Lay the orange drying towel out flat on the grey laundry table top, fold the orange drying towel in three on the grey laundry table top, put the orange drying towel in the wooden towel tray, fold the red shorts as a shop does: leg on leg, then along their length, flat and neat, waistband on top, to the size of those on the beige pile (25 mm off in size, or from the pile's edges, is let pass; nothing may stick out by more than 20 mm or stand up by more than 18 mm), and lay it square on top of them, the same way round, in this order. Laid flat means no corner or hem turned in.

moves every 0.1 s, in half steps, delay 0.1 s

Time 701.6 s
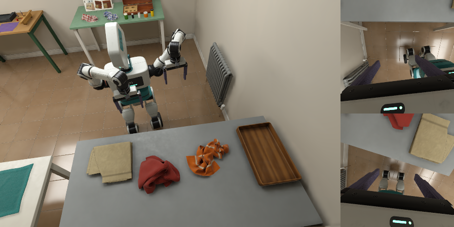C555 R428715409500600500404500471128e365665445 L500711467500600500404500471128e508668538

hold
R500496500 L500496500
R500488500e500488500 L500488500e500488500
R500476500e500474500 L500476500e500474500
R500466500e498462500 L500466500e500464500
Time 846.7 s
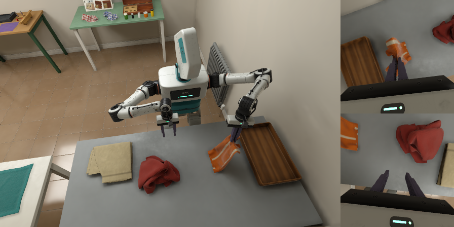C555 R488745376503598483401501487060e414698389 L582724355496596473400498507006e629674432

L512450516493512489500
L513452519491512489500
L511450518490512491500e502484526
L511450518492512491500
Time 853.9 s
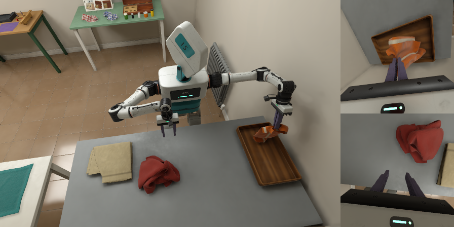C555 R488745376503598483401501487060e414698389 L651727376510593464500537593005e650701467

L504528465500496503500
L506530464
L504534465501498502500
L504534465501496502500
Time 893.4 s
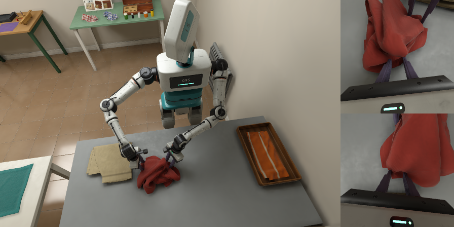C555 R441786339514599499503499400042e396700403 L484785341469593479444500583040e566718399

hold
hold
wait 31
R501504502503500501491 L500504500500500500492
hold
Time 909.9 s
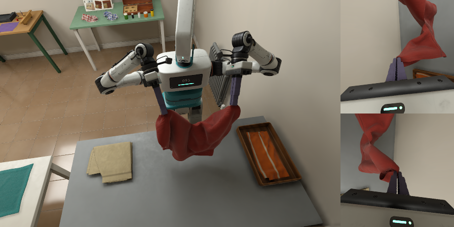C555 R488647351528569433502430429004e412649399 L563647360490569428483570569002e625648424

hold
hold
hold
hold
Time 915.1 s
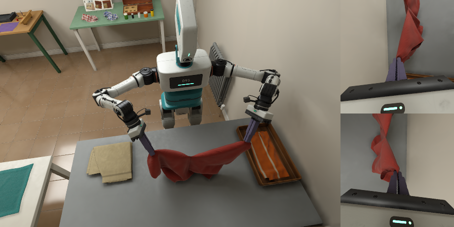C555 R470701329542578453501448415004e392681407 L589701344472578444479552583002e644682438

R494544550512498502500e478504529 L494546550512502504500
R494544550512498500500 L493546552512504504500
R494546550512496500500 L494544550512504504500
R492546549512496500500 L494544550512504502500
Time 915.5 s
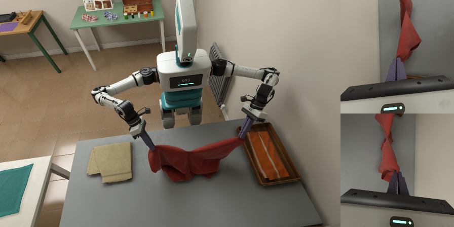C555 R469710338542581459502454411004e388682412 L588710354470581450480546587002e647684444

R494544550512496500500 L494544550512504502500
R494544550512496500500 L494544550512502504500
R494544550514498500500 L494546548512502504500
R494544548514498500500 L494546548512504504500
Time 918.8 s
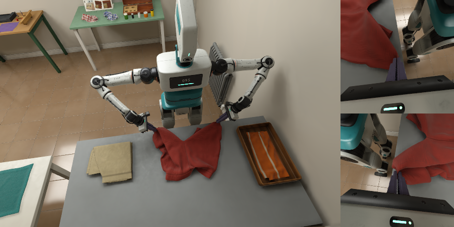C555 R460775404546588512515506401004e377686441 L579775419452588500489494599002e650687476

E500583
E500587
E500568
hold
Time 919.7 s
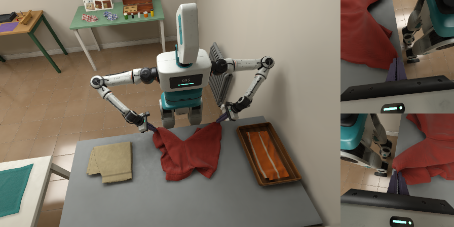C555 R460775404546588512515506401004e377686441 L579775419452588501489493599002e650687476

hold
R500514498 L501514496
R501528496 L501526494
R501532494 L501532494
R501528494500500500510 L501530496500500500511
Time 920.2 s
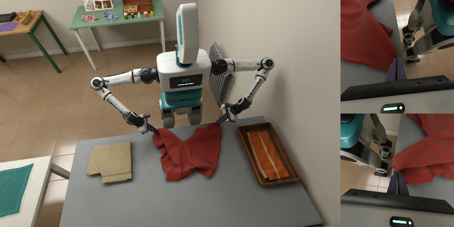C555 R460779403546588513515506401004e377688440 L579778418452588501489493599002e650688474

R498518498500500502509 L503518496
hold
R500500500500500500500 L500500500
R500500500500500500512 L500500502500500498513
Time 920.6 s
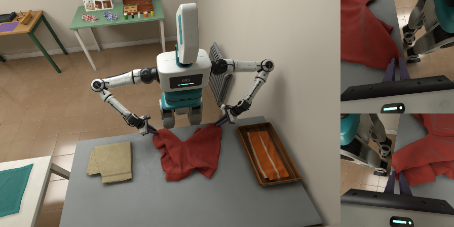C555 R460782403546588513515506401014e378689438 L579782418452588501489493599013e650690472

hold
hold
hold
hold
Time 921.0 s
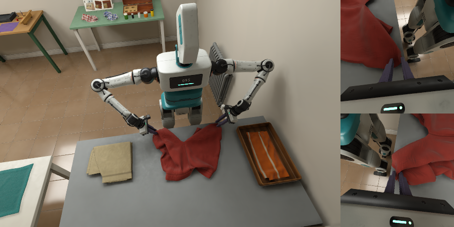C555 R460782403546588513515506401019e378689438 L579782418453588501489493599026e650690472

hold
R500500500500500500514 L500500500500500500514
hold
hold
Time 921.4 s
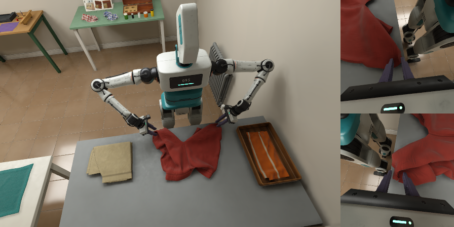C555 R460782403546588513515506401040e378689438 L579782418453588501489493599027e650690472

hold
R500496498 L500496498
R501472490 L501472490
R503446480 L503446480
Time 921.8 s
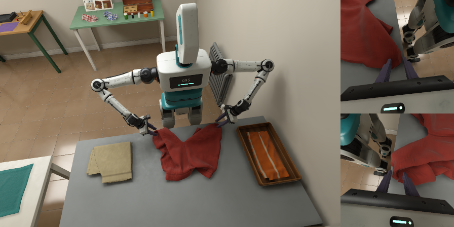C555 R460781402546588513515507401040e378689438 L579781418453588501489492599040e650690472

R503434478 L503434478
R506436472 L500438472498500500500
R511454449495502505500 L491454446495500493500
R516472423488502513503 L482470419492498485500e498526423
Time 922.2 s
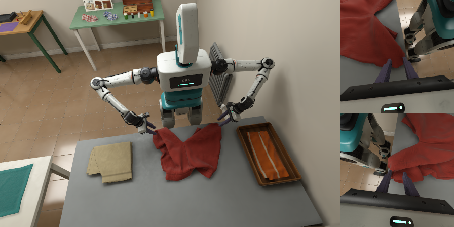C555 R461766394544589511514505401040e378688436 L579766410455589499489495599040e651689470

R520478410486502516500e521516428 L478478404490498481500e493524400
R518478410486502516500 L478478404490498481503
R518476410484502516500 L478478406490496481500
R520478412484502516500 L478476404488496480504
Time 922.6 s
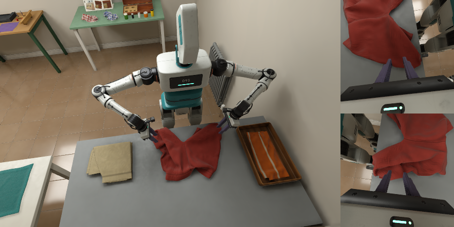C555 R465762377534594502513497401043e382691424 L575762391467594494487502599040e649693454

R518478412484504518500 L478478404488498480500
R518478410484504516500 L478478404488498480500
R520478410484502516500 L478476406488496480500
R519480418486502516503e546490441 L479478413490496483500
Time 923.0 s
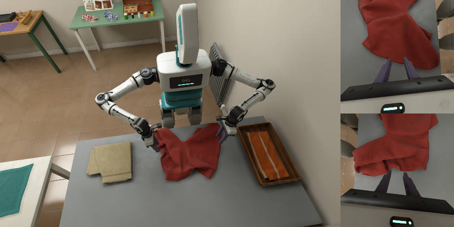C555 R470756355521597489512486402043e394692405 L569756368483597484486513598044e638695427

R511486449491502509500 L487488446493498489500
L496496483
hold
hold
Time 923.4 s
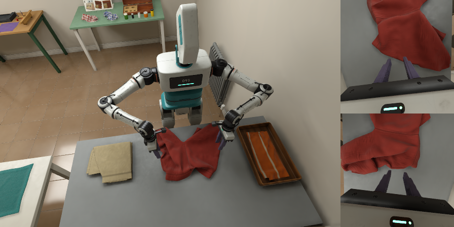C555 R471755348516598485512483402046e397691400 L568755361489598482486517598044e633694421

hold
hold
hold
R508506485504502501500 L492506481503512494500
R516512470508502501500 L485512460506524489500
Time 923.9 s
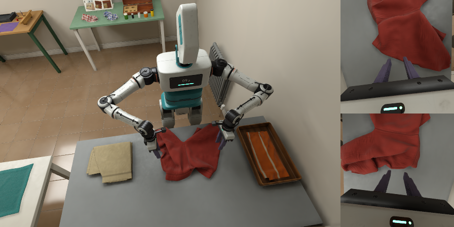C555 R471755348517597485512483402046e397691400 L568755361488598481486517598044e633694421

R519516464510502501500 L482516449508528487500
R519514466508504501497 L484514452508526487500
R518512468508504501500 L484512454508526487500e442490450
R519514466508504501500 L484514452506526487500
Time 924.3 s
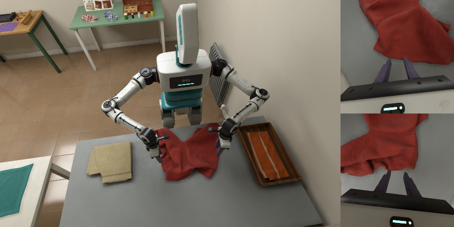C555 R475757341516598491510489401046e405692394 L564757351494599489506512599044e623694410

R519514464508502501500 L484514450506526487500
R519514466508502501496 L484514452506526487497
R517514466508504501500 L482512451506528487500
R517516466508504501500 L484514454506528487500
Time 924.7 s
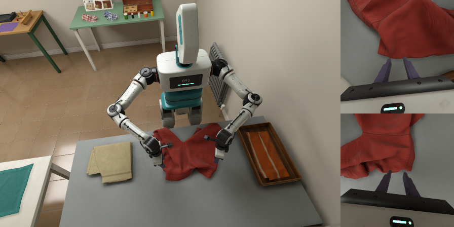C555 R479761333515599498508497400042e417694386 L560761339504600496529503596044e604692398

R516522470 L483524457502526488500
R514530474 L483534461495526491500
R511534475 L482540465493526493500
R511536475 L482538465495524495500
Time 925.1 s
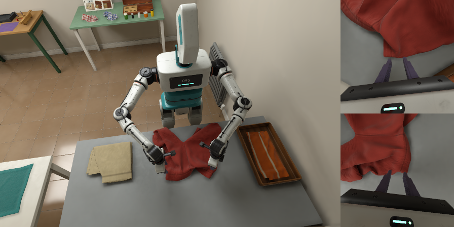C555 R482765327514599501506501400042e423696383 L557766331510599496546499589041e594694395

R512536473 L483540463495524493500
R509534475 L484536466495524493500
R506520485 L488522480496516497500
hold
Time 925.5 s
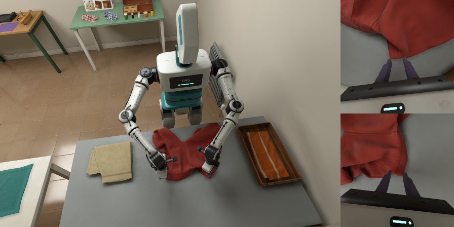C555 R485773322514599501506500400042e430700381 L553774324514599491562499579041e584697393

L500500498498500500500
hold
hold
R502518500 L500516502
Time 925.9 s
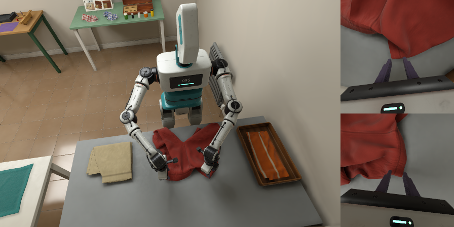C555 R485774321514599501506500400042e431700381 L553775323514598489564500577041e583698393

R502536500 L501532504
R502546500 L499540506
R502542498e510512499 L499536506
R502530500 L499526504
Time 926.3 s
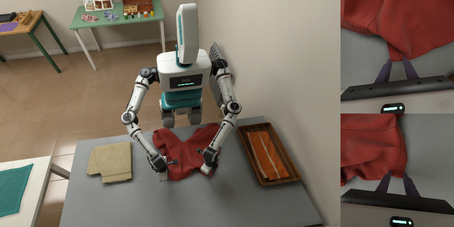C555 R485782321514599501506500400042e433704381 L553782324514598489564500577041e582702394

R502518500 L500518500
R500514500 L500514500
R500512500 L500512500
R500508500 L502508500
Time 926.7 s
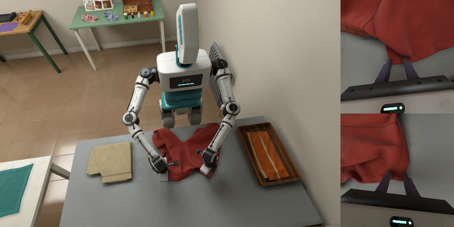C555 R485786321514599501506500400042e433705381 L553786324514598489564500577041e581704394

hold
R500504500500500500492 L500504500500500500494
hold
hold
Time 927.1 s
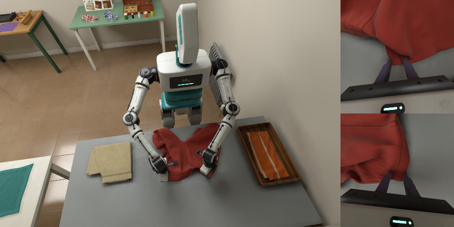C555 R485786321514599500506500400042e433705381 L553786324514598489564500577041e581704394

hold
hold
hold
R500504502502500500496 L500504500500500500494
hold
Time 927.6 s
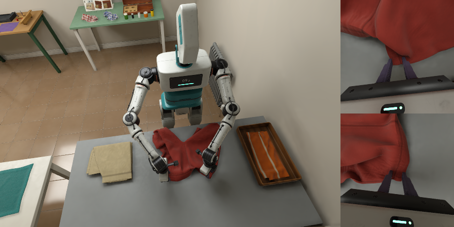C555 R485786321514599500506499400035e433705381 L553786324514598489564500577036e581704394

R500504500
R500504500500500500493 L502504500502500500495
hold
L500504500
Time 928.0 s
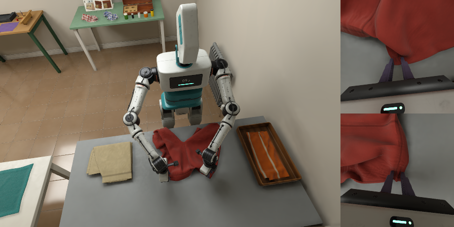C555 R485786321514599501506500400025e434705381 L553786324514598489564500577026e581704394

hold
R500504502500500500495 L500504500500500500494
hold
hold
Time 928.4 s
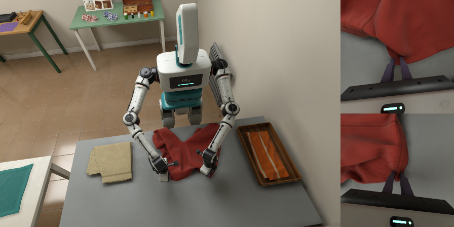C555 R485786321514599500506499400020e433705381 L553786324514598489564499577020e581704394

hold
R500504500502500500494 L500504500500500500494
hold
hold
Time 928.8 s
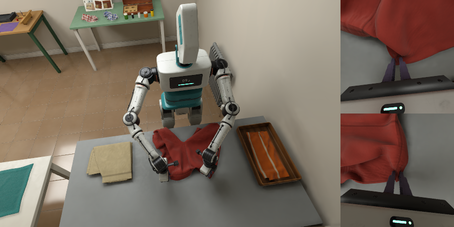C555 R486786321514599501506500400015e434705381 L553786324514598489564500577015e581704394

hold
R500504500500500500495 L502504500500500500495
hold
hold
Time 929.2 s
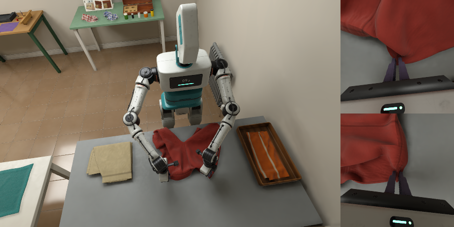C555 R486786321514599501506500400012e434705381 L553786324514598489564500577010e581704394

hold
R498504500500500500494 L500504500500500500497
R498504500500500500494
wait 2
R500504502500500500495
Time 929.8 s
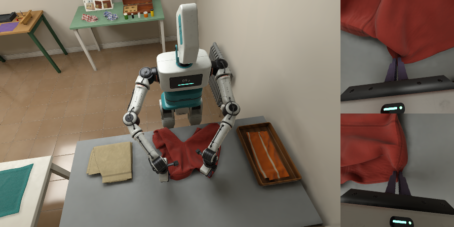C555 R485786321514599501506500400010e434705381 L553786324514598489564500577006e582704394

hold
hold
R500504500502500500500
hold
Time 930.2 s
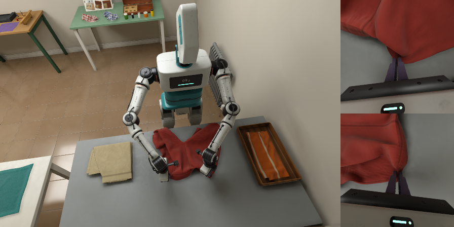C555 R485786321514599501506500400009e434705381 L553786324514598489564500577006e582704394

hold
hold
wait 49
R500482502 L504482503503494504500e505484495
R500458502 L503458504507486507500
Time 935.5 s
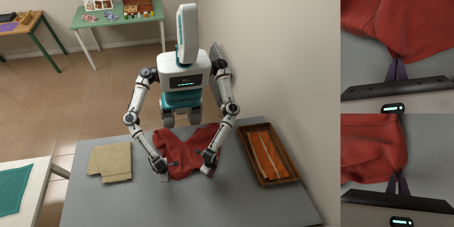C555 R485786321514599501506500400009e434705381 L553786324513599489563500577006e582704394

R500444500 L505444505507484509495
R500442500 L503444506505484511500
R501436506494498501500 L508436513499480510500
R504428515488498500500 L513428524492476511500
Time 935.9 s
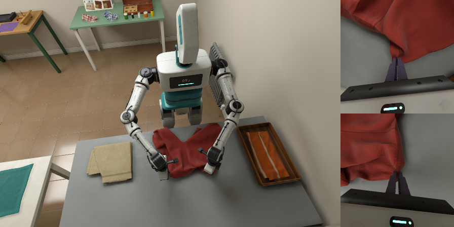C555 R485774322514599500506499400009e431700381 L554774325507600494553501585005e585698393

R504424519486498500500 L514422528489474511500
R504424519486498500500e462462511 L514424528487474510500e578464522
R504426519486498500500 L513426526487474510500
R504426519486498500500 L515426526489474511500
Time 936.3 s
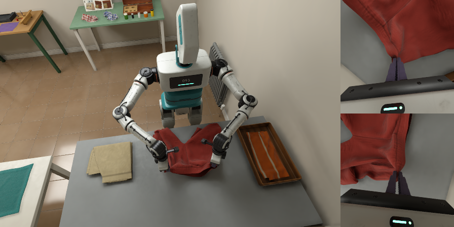C555 R486757325514598489508488401009e422693383 L557757331502599485535513593003e603691398

R506424517486498500500 L513424526489474511500
R504424517486498502500 L512424528489474511500
R504424519486498502500 L514424528487476510500
R504424519486498500500 L515426526487476510500
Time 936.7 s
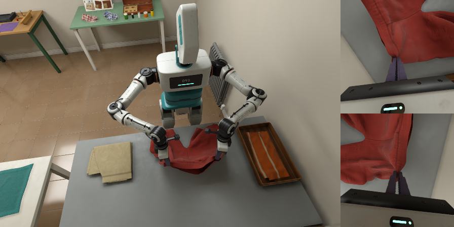C555 R487741329513597477510476403009e417686385 L560740337497597475515525596003e615686404

R506426517486498500500e485464510 L513426526489474511500
R504424517486498500500 L511424526489476509500
R500420518486498498500 L507420523485484506500
R495414520484500496500 L503416521483492504500
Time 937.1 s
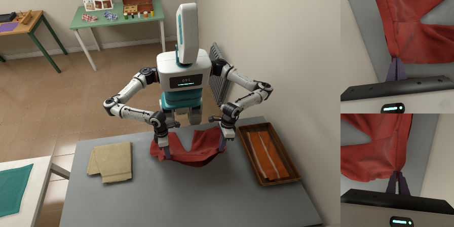C555 R488721334514593465511464407008e412678388 L562721343496593463495537593003e624679411

R495412520484500496500 L501412520484496502500e516462520
R495412520484500496500 L499412520484498502500
R495412520485500494500 L499412520484498502500
R493412519485500494500e486466518 L499412520484498502500
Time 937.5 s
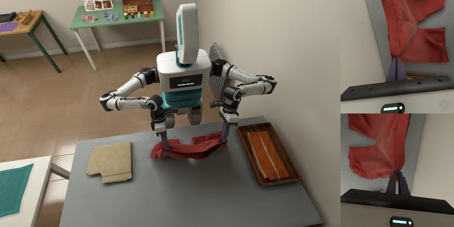C555 R487704338517588455509453412008e410673391 L563705347495588452492547588003e626673414

R493412519482500496500e487464519 L500412518484498502500
R493412519482500496500e494466515 L501412520484498502500
R496414518484500496500e496468514 L501412520483496504500
R496412518485500494500 L502412518483496504500
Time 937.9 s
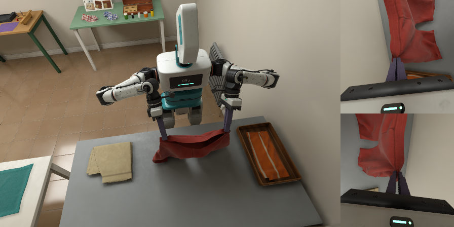C555 R485683342520580443507441420008e407664395 L563683352495580440489559580003e628664418

R495412520485502494500 L499412520484498502500
R493412519483502494500 L499412520482498502500
R495412520482500496500 L499412520482498502500
R495412520482500496500 L499412520482498502500e494462517
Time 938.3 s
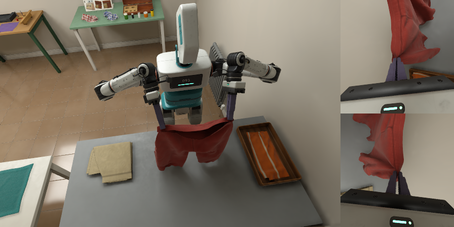C555 R484666346523572435504432427008e407659397 L563666356494573431487568573003e627658420

R495412520484500496500 L499412520482496502500e493460519
R496418518485500494500 L502418518484496502500
R496450512490500497500 L501450510490498501500
R497484504496500499500 L500484502
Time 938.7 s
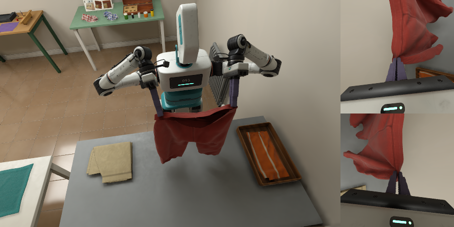C555 R483647350525563427502424435006e408652400 L563647360495564423485576563003e625649424

hold
R500500498
E500498
E500483
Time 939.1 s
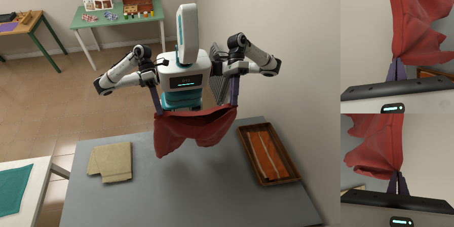C555 R483647350525563427502424435006e408652400 L563647360495563423485576563003e625649424

E500458
E500433
E500425
E500440
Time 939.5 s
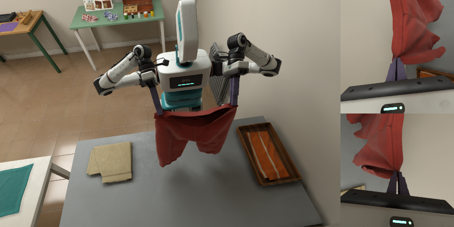C555 R483647350525563427502424435006e408652400 L563647360495563423485576563003e625649424

hold
hold
hold
hold
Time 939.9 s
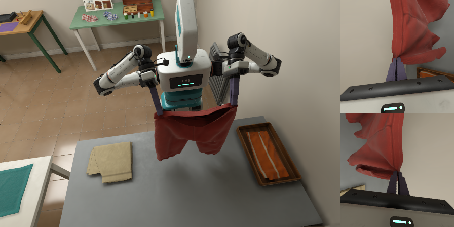C555 R483647350525563427502424435006e408652400 L563647360495563423485576563003e625649424

hold
hold
hold
hold
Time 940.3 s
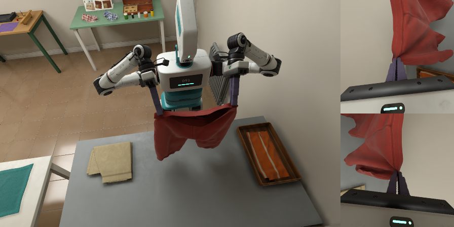C555 R483647350525563427502424435006e408652400 L563647360495563423485576563003e625649424

hold
hold
hold
hold
